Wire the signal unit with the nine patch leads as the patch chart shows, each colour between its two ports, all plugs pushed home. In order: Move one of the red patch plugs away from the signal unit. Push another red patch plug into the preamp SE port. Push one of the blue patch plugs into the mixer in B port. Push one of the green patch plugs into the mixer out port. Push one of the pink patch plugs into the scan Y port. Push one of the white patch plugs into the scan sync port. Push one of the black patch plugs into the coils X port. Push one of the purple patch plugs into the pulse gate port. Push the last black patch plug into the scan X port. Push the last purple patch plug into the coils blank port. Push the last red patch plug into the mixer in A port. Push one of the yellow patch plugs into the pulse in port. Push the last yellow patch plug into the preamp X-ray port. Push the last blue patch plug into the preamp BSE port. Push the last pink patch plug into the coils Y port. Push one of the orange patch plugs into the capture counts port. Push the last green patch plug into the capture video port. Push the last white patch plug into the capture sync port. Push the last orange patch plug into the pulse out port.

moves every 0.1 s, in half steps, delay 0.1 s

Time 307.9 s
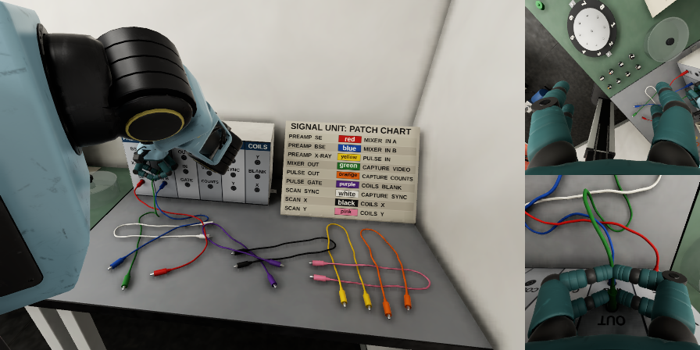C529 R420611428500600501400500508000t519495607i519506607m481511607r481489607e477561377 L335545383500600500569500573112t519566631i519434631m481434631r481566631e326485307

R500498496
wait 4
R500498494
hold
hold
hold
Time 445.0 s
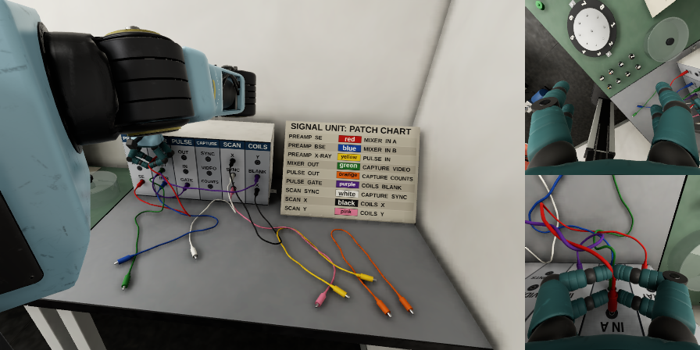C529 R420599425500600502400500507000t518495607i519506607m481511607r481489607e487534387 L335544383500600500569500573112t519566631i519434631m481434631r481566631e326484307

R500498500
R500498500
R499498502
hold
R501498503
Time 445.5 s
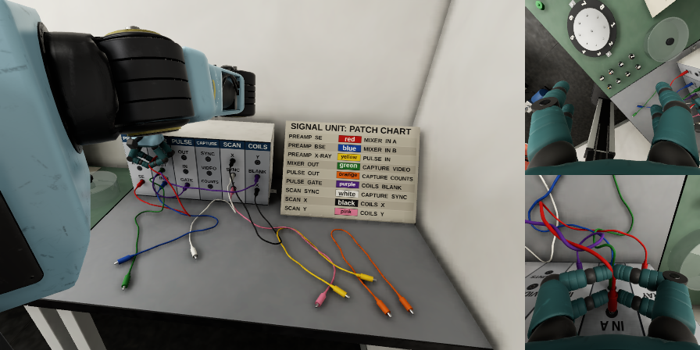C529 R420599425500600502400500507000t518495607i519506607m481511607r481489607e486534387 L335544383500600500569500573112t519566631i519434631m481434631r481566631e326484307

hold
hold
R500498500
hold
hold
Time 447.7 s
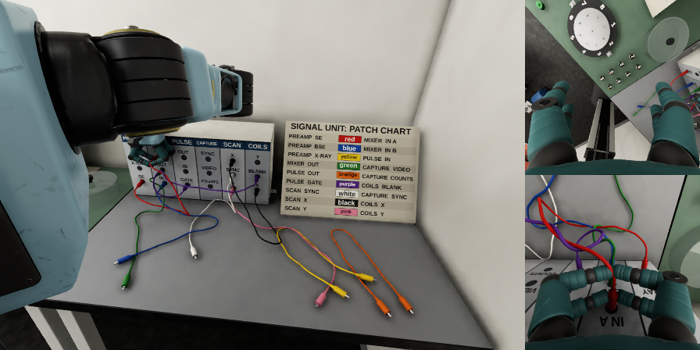C529 R420599427500600503400500507000t518495607i519506607m481511607r481489607e486535387 L335545383500600500569500573112t519566631i519434631m481434631r481566631e326484307

R501498496
hold
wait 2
R501500498
R501502498
hold
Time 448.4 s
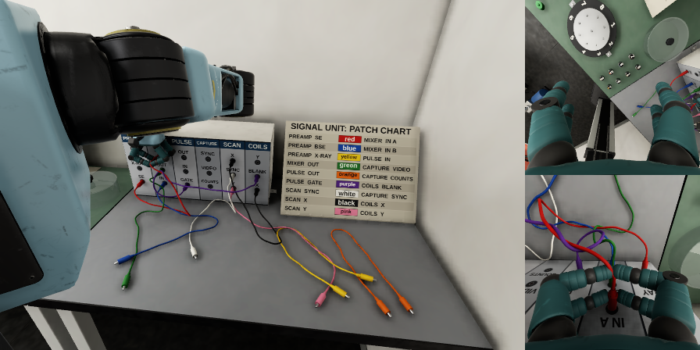C529 R420599427500600503400500507000t518495607i519506607m481511607r481489607e486535387 L335544383500600500568500573112t519566631i519434631m481434631r481566631e326484307

R501504498
R501502503
R501502509
R501500513
R502500518
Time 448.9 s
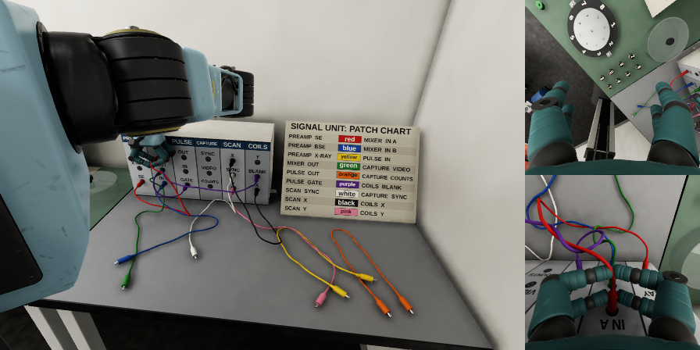C529 R420599427500600503400500507000t518495607i519506607m481511607r481489607e485535387 L335544383500600500569500573112t519566631i519434631m481434631r481566631e326484307

R502500522
R504500525
hold
hold
R503498510
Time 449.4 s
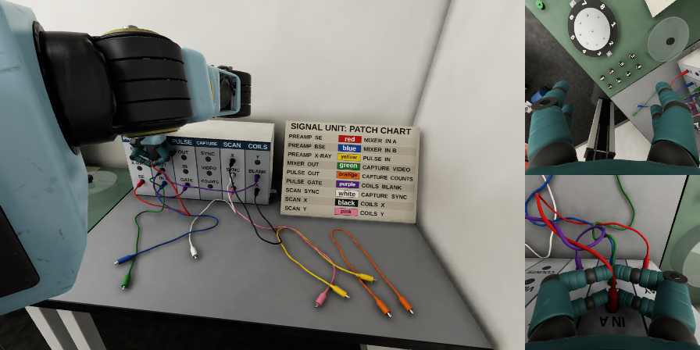C529 R420599429500600503400500507000t519495607i519506607m481511607r481489607e484535387 L335544382500600500569500573112t519566631i519434631m481434631r481566631e326484307

R500498504
R502498501
R501498498
hold
hold
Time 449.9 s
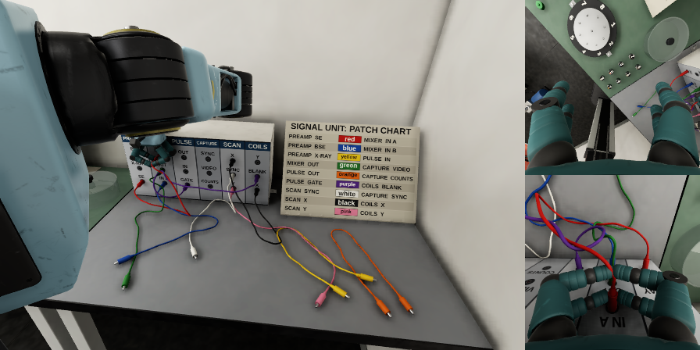C529 R420600429500600503400500507000t519495607i519506607m481511607r481489607e485535387 L335545383500600500569500573112t519566631i519434631m481434631r481566631e326484307

hold
hold
R501498503t500504496i500492492m500490493r500510492
Rt500493500i500504499m500501499r500499498
Rt500487502i500514502m500509502r500491502
Rt500488502i500516503m500510502r500490502
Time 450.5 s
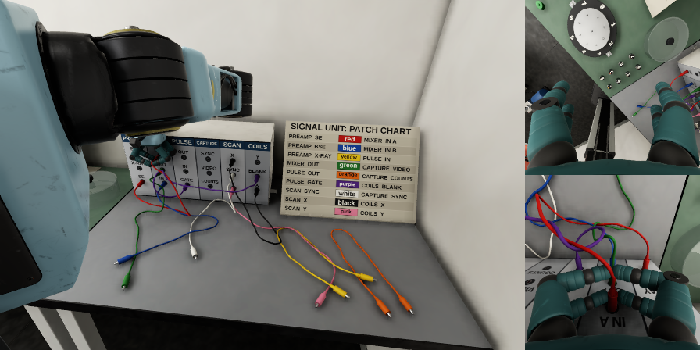C529 R420600429500600503400500507001t518491607i519508607m481513607r481487607e485535387 L335544383500600500569500573112t519566631i519434631m481434631r481566631e326484307

R500494500t500490502i500513502m500509502r500491502
R500484496i500505501m500504501r500496501
R499474491t500498500i500501500m500501500r500499500
R499464485
R504460472
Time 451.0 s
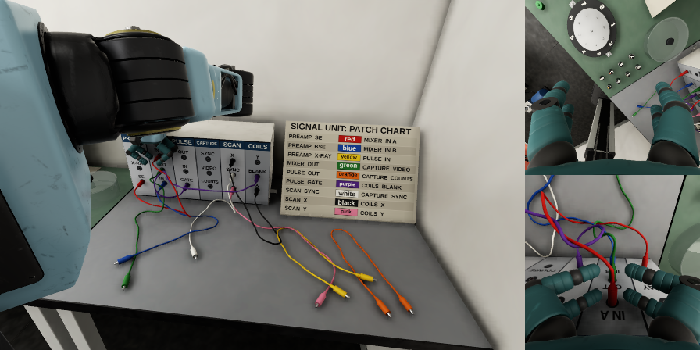C529 R420597429500600503400500507026t518479609i519521609m481522609r481478609e485534387 L335544383500600500568500573112t519566631i519434631m481434631r481566631e326484307

R524464436497500501500
R549472397
R586486378
R615500378
R641510396496500499500
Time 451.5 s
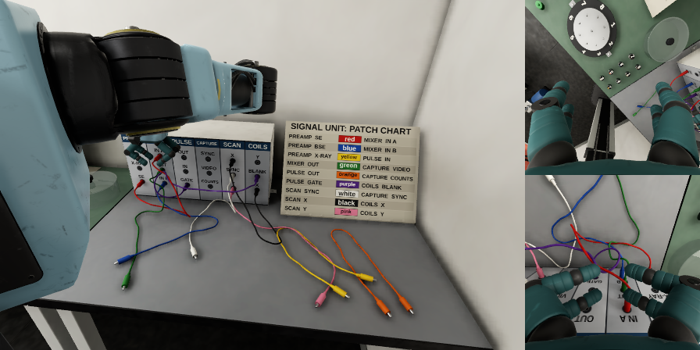C529 R429591413499600503400499507026t518479609i519521609m481521609r481479609e497531383 L335545383500600500569500573112t519566631i519434631m481434631r481566631e326484307

R656516413494500498500
R665520433
R665524446
R651526462496500499500
R627526473496500499500e553460415
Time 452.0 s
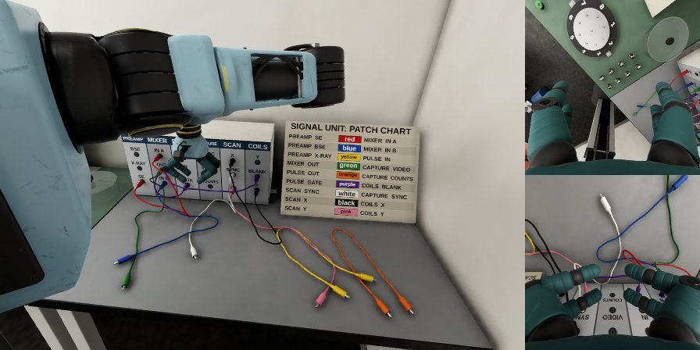C529 R464596397499600501400499507026t518479609i519521609m481521609r481479609e527520358 L335544383500600500569500573112t519566631i519434631m481434631r481566631e326484307

R588522486
R550518491
R523512496
hold
hold
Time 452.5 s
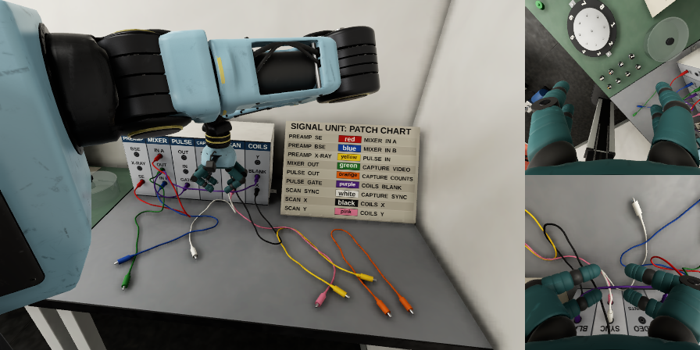C529 R475600396499600500400499507026t518479609i519521609m481521609r481479609e531516351 L335544383500600500569500573112t519566631i519434631m481434631r481566631e326484307

R499498497
hold
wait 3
Re502508501
Re503518497
Re505526493 Le501504503
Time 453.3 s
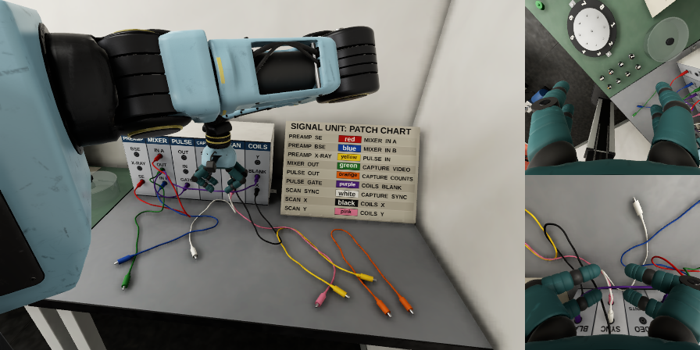C529 R475600396500600500400500507026t518479609i519521609m481521609r481479609e531517351 L335544383500600500569500573112t519566631i519434631m481434631r481566631e326484307

Re503530491 Le499504502
Re503530491
Re502532490
Re502536490
Re502540488
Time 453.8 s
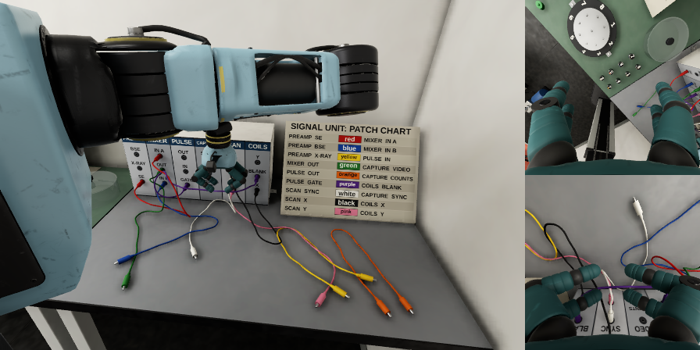C529 R476600396500600500400500507026t518479609i519521609m481521609r481479609e532524348 L335544383500600500568500573112t519566631i519434631m481434631r481566631e326485307

Re500544487
Re499548487
R499498497e497554484
Re494562483
Re491570479
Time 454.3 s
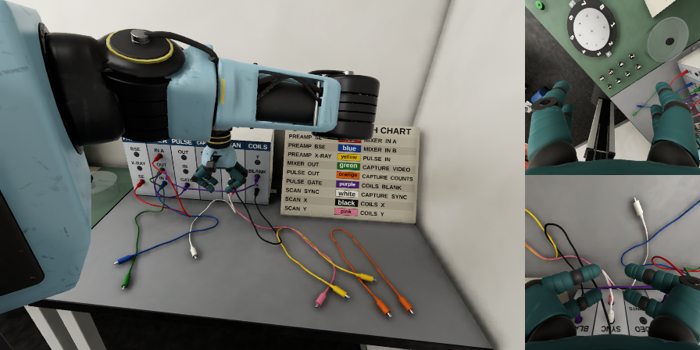C529 R476600396500600500400500507026t518479609i519521609m481521609r481479609e532532346 L335544383500600500569500573112t519566631i519434631m481434631r481566631e326485307

Re488558485
hold
hold
hold
hold
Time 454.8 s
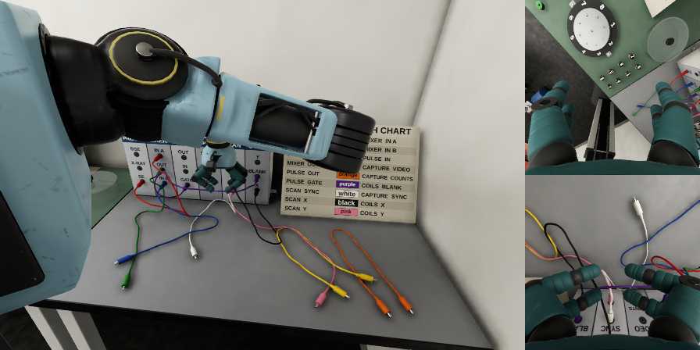C529 R476600396500600500400500507026t518479609i519521609m481521609r481479609e531542343 L335544383500600500569500573112t519566631i519434631m481434631r481566631e326485307

R512500490500510500500e505500487
R530500483499520502500e510498467
R563504468499542502500e517500430
R596508454499560502500
R621516443500572500500
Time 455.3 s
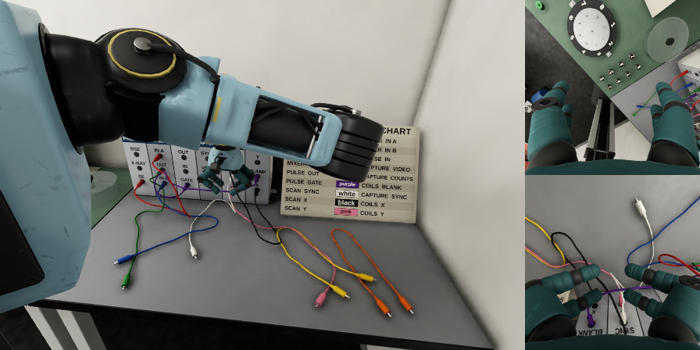C529 R484600392498600500403498525026t518479609i519521609m481521609r481479609e533542332 L335545383500600500569500573112t519566631i519434631m481434631r481566631e326485307

R637520436500576500500e509484365
R642526433499574497500e512448376
R645530432499574497500e512414400
R646532435499572497500e508402420
R644534434498572499500e505394440
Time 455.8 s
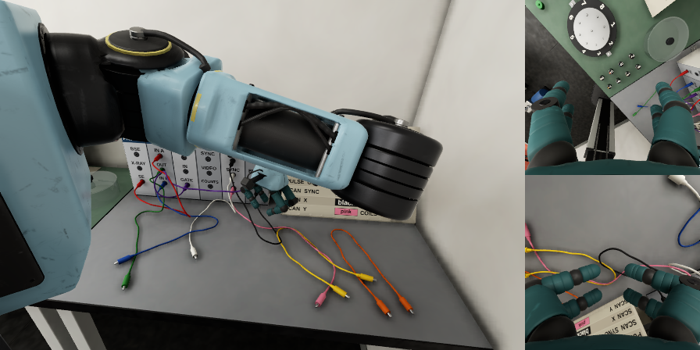C529 R512606379497600500429498571026t518479609i519521609m481521609r481479609e535533308 L335544383500600500569500573112t519566631i519434631m481434631r481566631e326485307

R644536434500570500500e504394465
R641540435500572500500e502400490
R639546436499574497500e502414511
R634550439498576499500e505432534
R626556442498582499500e506452547
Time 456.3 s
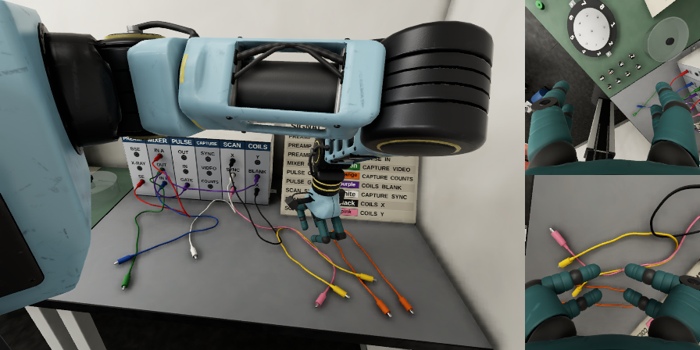C529 R538614368496600500468499595026t518479609i519521609m481521609r481479609e535517304 L335544383500600500569500573112t519566631i519434631m481434631r481566631e326485307

R616558447498584499500e508474554
R593558457499582497500e508492558
R568554467499572497500e508502560
R539542480499552497500e505506549
R519528488500530500500e503504537
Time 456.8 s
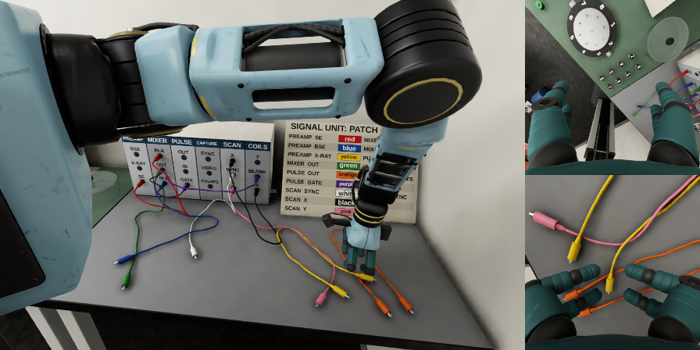C529 R559627359496600501527500596026t518479609i519521609m481521609r481479609e537512317 L335544383500600500569500573112t519566631i519434631m481434631r481566631e326485307

R507514494500514500500e502502524
Re500500511
hold
hold
R498506499501500498500t500504500i500496500m500496500r500504500
R498514499t500503498i500495497m500495497r500505497e501506520
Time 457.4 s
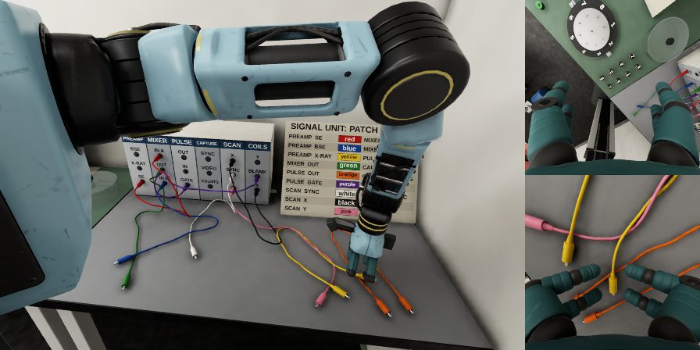C529 R560629358496600501533501594026t518479609i519521609m481521609r481479609e537512319 L335544383500600500569500573112t519566631i519434631m481434631r481566631e326485307

R496526500t500503500i500497500m500497500r500503500e501510526
R496530499t500504498i500494497m500494497r500506497e502514530
R498530499t500499501i500501501m500501501r500499501e501518526
R501526498t500499501i500501501m500501501r500499501e499512525
R499518497e499510519
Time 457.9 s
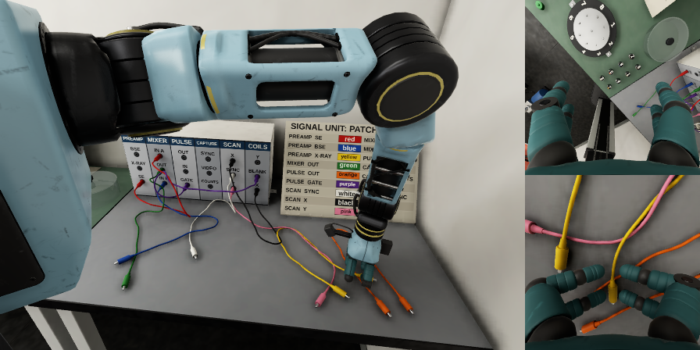C529 R559634358497600501533500594015t518484608i519516607m481516607r481484607e537515324 L335544383500600500569500573112t519566631i519434631m481434631r481566631e326485307

R501512498e499504521
R499506497r500500501e499502515
Re500504506
hold
Rr500498503
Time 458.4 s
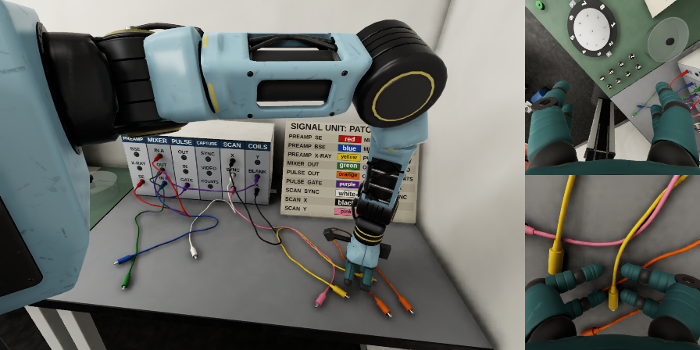C529 R559636358497600501533500594019t518482609i519517609m481517609r481484607e537516327 L335545383500600500568500573112t519566631i519434631m481434631r481566631e326485307

hold
Rr500498504
Rt500505500i500495500m500495500r500503502
R500504500
R500506500t500505500i500495500r500498502e499502508
Rt500505500i500495500e499500515
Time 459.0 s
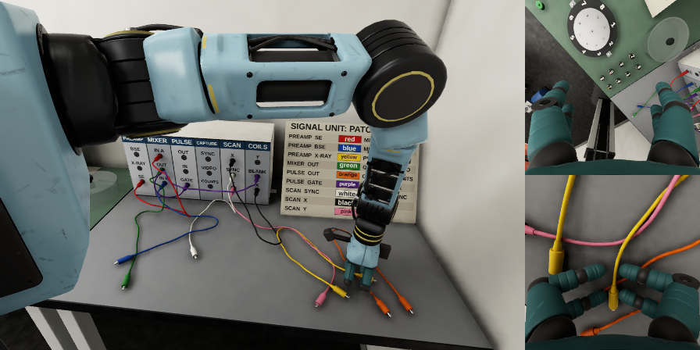C529 R559636358497600501533500594012t518486609i519514609m481514609r481486607e537516327 L335544383500600500569500573112t519566631i519434631m481434631r481566631e326485307

R499506502t500505500i500495500m500501500
R500506500t500505500i500495500
R498506499t500505500i500495500e500504513
Rt500505500i500495500e499502515
Rt500502498i500497497m500497499r500501501
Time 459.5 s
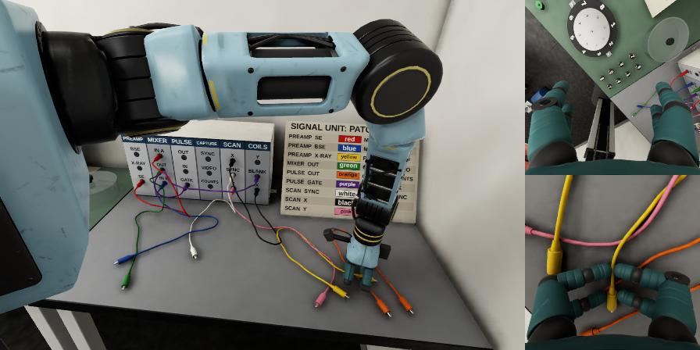C529 R559637358497600501533500594000t518492610i519509610m481514608r481485606e537515330 L335545383500600500569500573112t519566631i519434631m481434631r481566631e326485307

Rt500507494i500489492m500489494r500508497
Rt500511491i500484486m500484488r500513492
Rt500512490i500483485m500484488r500514491
R500500500e497494508
R500492500i500485487e498492510
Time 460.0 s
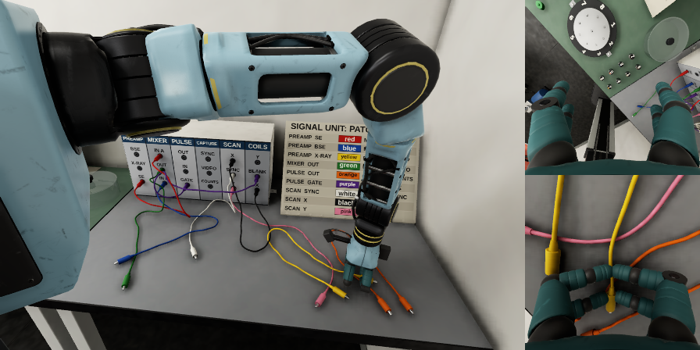C529 R559637358497600501533500594000t519495608i519506607m481509607r481488604e537515331 L335544383500600500569500573112t519566631i519434631m481434631r481566631e326485307

R500482500t500510492i500485487e497480509
R498470499r500513492e496470505
R499460497e494462504
R500456496e492458504
R499462497r500513491e492464504
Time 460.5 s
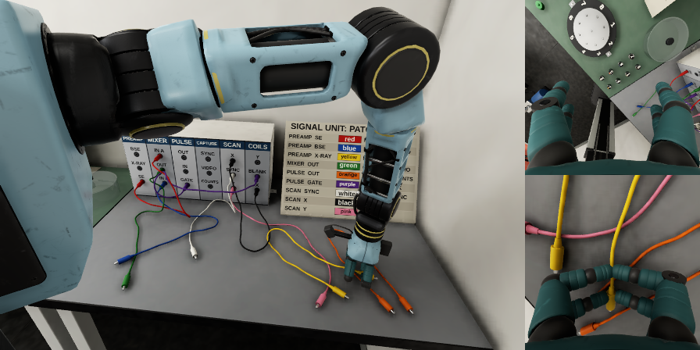C529 R559633358497600501533500594000t519495607i519506607m481509607r481488605e536510332 L335544383500600500569500573112t519566631i519434631m481434631r481566631e326485307

R498472499e495476502
R498484499e496486505
hold
R499496497
hold
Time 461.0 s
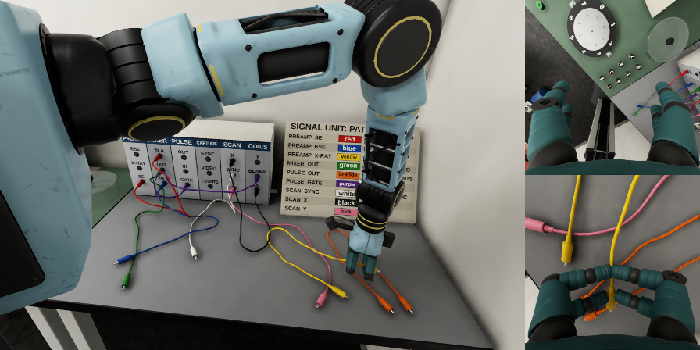C529 R559628359497600501533500594000t519495607i519506607m481509607r481488606e535505333 L335544383500600500569500573112t519566631i519434631m481434631r481566631e326485307

hold
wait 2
Re496496518
Re492494533
Re488490545
Re487494546
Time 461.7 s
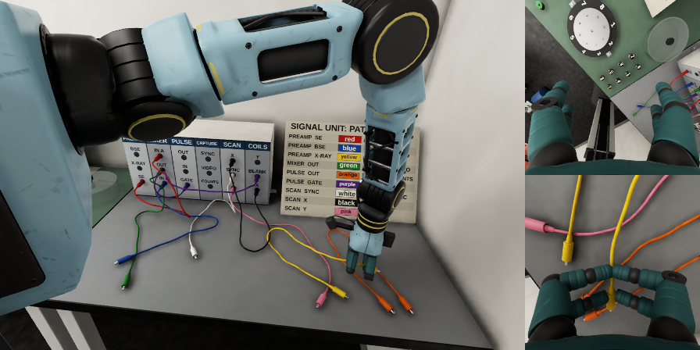C529 R559628358497600501533500594000t519495607i519506607m481509607r481488606e534504337 L335544383500600500569500573112t519566631i519434631m481434631r481566631e326485307

Re488498545
Re487498542
Re485496541
Re485500541
Re485502539
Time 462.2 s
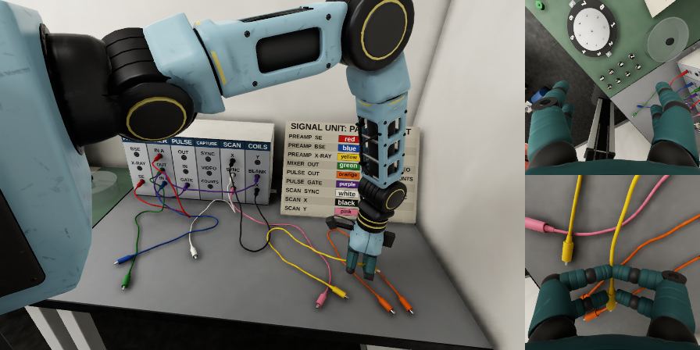C529 R559628358497600501533500594000t519495607i519505607m481509607r481488606e531503346 L335544383500600500569500573112t519566631i519434631m481434631r481566631e326485307

Re483502541
Re484504539
Re484508539
Re482506536
Re482510538
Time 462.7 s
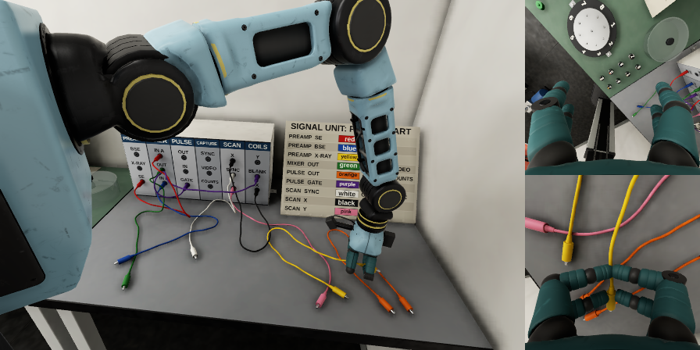C529 R559628358497600501533500594000t519495608i519505607m481509607r481488606e528504353 L335544383500600500569500573112t519566631i519434631m481434631r481566631e326485307

Re480508537
Re479512539
Re478510537
Re478514537
Re475516538
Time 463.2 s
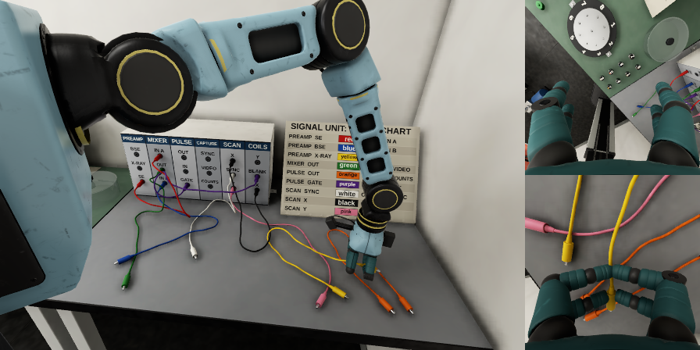C529 R559628358497600501533500594000t519495608i519505607m481509607r481488606e524506361 L335544383500600500569500573112t519566631i519434631m481434631r481566631e326485307

Re475522540
Re473522539
R496496499501496498500e474518535
R488492498501490498500
R468484499500476500500
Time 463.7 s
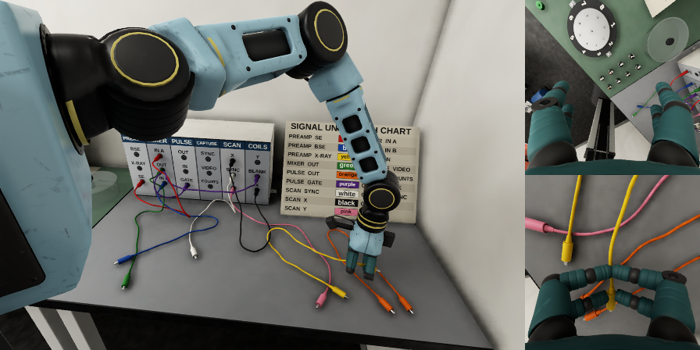C529 R559628358497600501533500594000t519495608i519505607m481509607r481488606e519509367 L335544383500600500569500573112t519566631i519434631m481434631r481566631e326485307

R437474502502454501500e477454511
R406466506502434501500e473432505
R381462511502420501500
R364460516500414500500
R356460521500414500500i500485487
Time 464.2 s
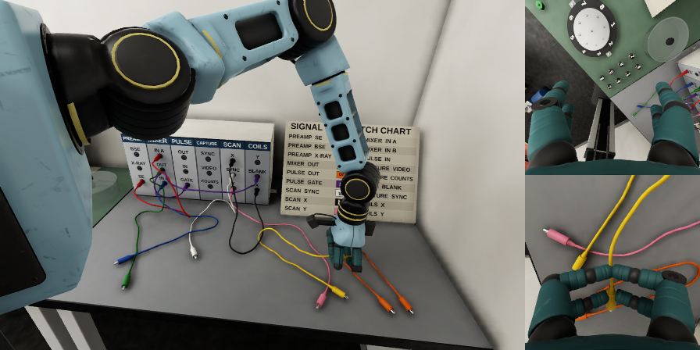C529 R546623360497600501500499600000t519495607i519505607m481509607r481488606e514500369 L335544383500600500569500573112t519566631i519434631m481434631r481566631e326485307

R352462526500418500500
R351462532500420500500
R352464537500422500500
R352464543500422500500
R353464546500422500500e459470513
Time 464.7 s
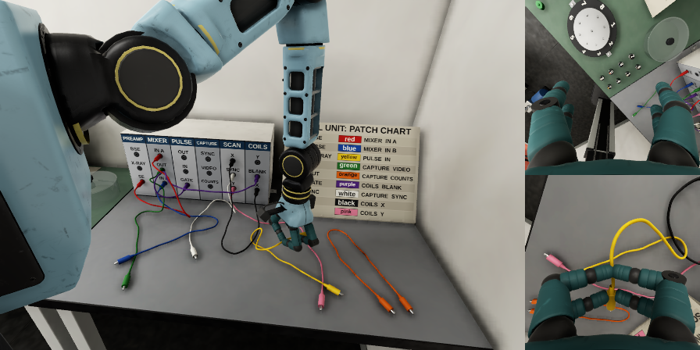C529 R517616366498600500445499584000t519495608i519505607m481509607r481488606e511484362 L335544383500600500569500573112t519566631i519434631m481434631r481566631e326485307

R354464548500422500500e442474530
R354464548500422500500e457484525
R355464547500422500500e495506509
R355462547500424500500e514522507
R355460547501428503500e513532518
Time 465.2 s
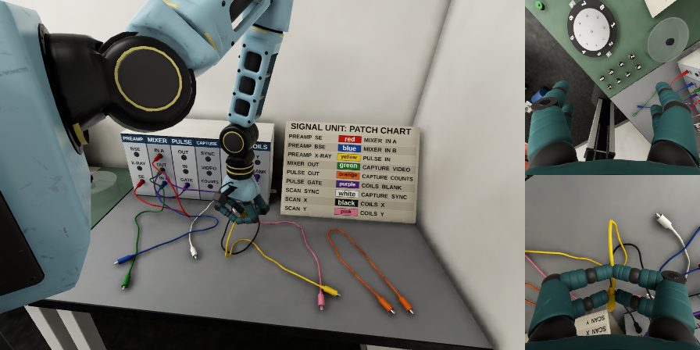C529 R487608377500600499409501542000t519495608i519505607m481509607r481488606e504480365 L335545383500600500569500573112t519566631i519434631m481434631r481566631e326485307

R353458552501440503500e491534535
R349458557502460501500e469534550
R350458570502480501500e447530557
R360460589i500485487e434526557
R381470609503498503500e429528555
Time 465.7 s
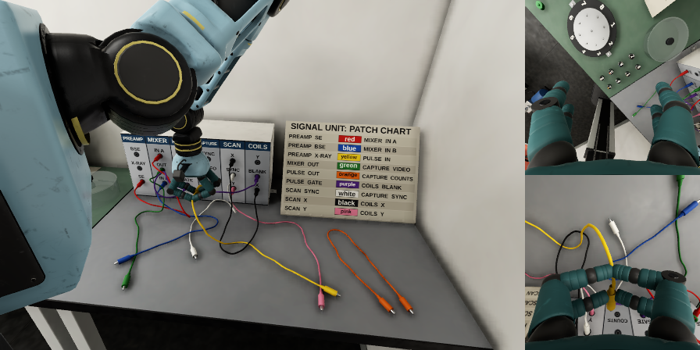C529 R457600388502600499400502504000t519495608i519505607m481509607r481488606e501486372 L335544383500600500569500573112t519566631i519434631m481434631r481566631e326485307

R410490629e431538553
R439516631e436550551
R466548615505502504500r500514490
R485566586
R496570552m500485487
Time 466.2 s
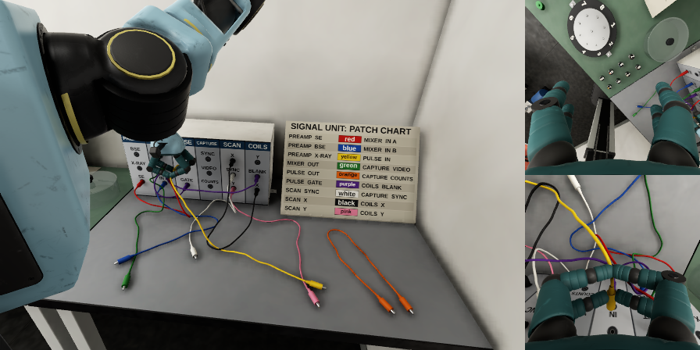C529 R439601414502600500400502503000t519495608i519505607m481509607r481488606e485496384 L335544383500600500569500573112t519566631i519434631m481434631r481566631e326484307

R502558524
R503538510506500502500
R503520503
hold
hold
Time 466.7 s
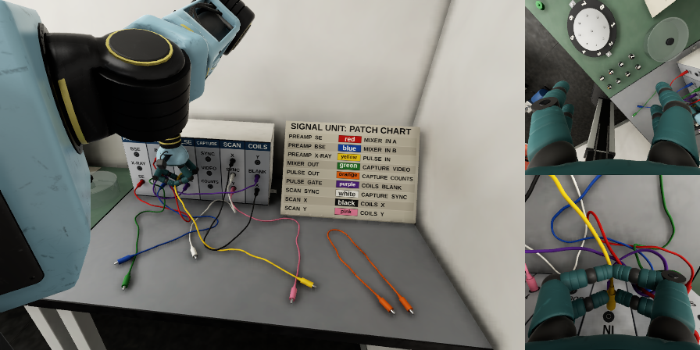C529 R438611419501600501400501503000t519495608i519505607m481509607r481488606e482501387 L335544383500600500569500573112t519566631i519434631m481434631r481566631e326484306

R501500498
hold
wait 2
R501498503500502500500
R504500508500504500500
R504500512500506500500
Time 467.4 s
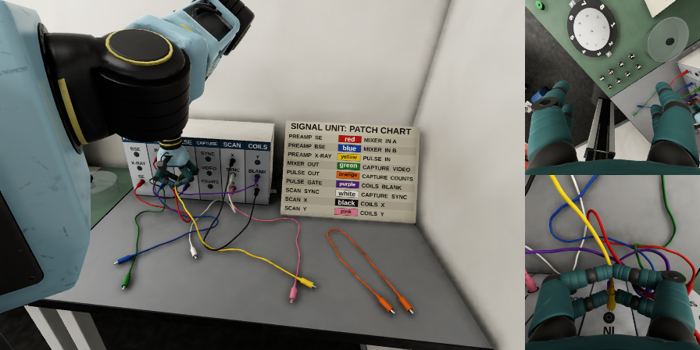C529 R439611420500600502400500504000t519495608i519505607m481509607r481488606e482501387 L335544383500600500569500573112t519566631i519434631m481434631r481566631e326484307

R503500514
R502498511
R502498507500502500500
hold
R500498500
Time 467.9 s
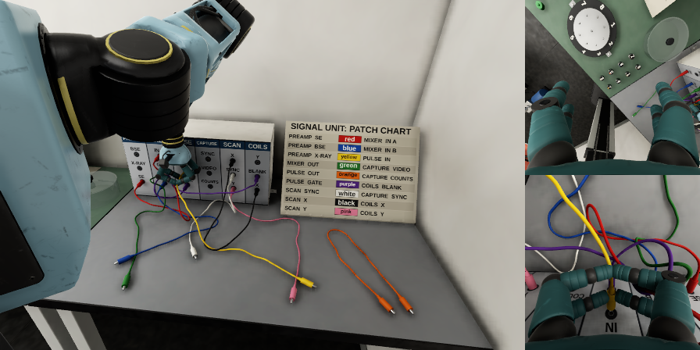C529 R439611423500600502400500506000t519495608i519505607m481509607r481488606e482503387 L335544383500600500569500573112t519566631i519434631m481434631r481566631e326484307

hold
hold
hold
hold
R498498499
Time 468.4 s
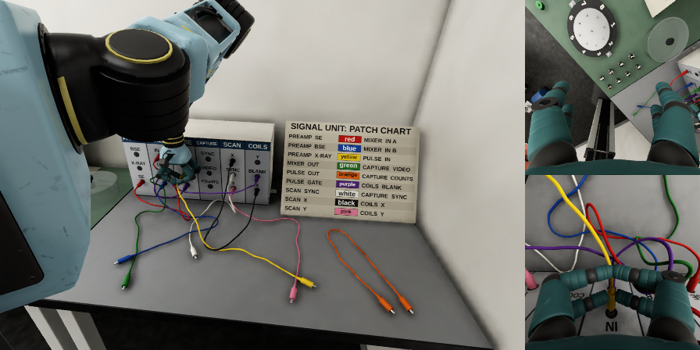C529 R439611423500600502400500507000t519495608i519505607m481509607r481488606e482503387 L335544383500600500569500573112t519566631i519434631m481434631r481566631e326484307

R499498502
hold
hold
R500498500
hold
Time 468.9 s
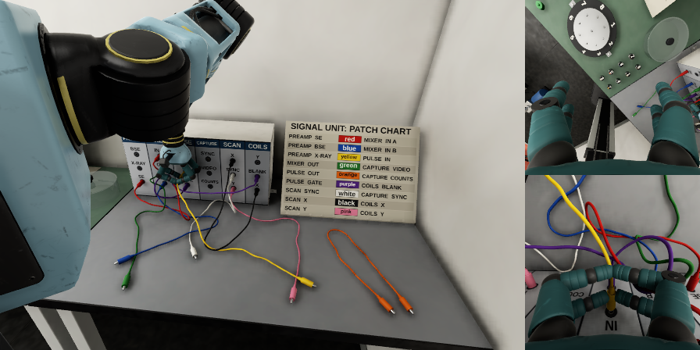C529 R439611423500600502400500506000t519495608i519505607m481509607r481488606e482503387 L335544383500600500569500573112t519566631i519434631m481434631r481566631e326484307

R500498500
R500498500
R499498502
hold
R499498502
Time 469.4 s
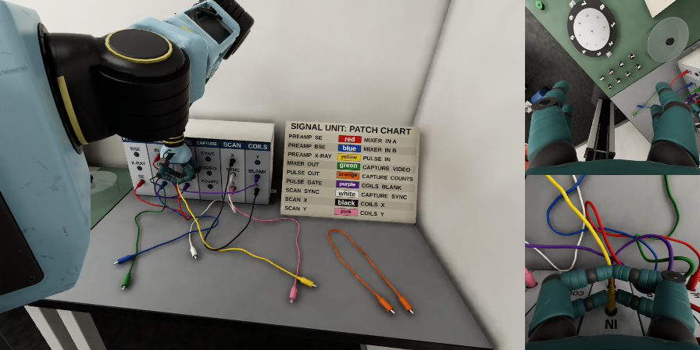C529 R439611424500600502400500506000t519495608i519505607m481509607r481488606e482503387 L335544383500600500569500573112t519566631i519434631m481434631r481566631e326484307

R499498502
R500498504
hold
hold
hold
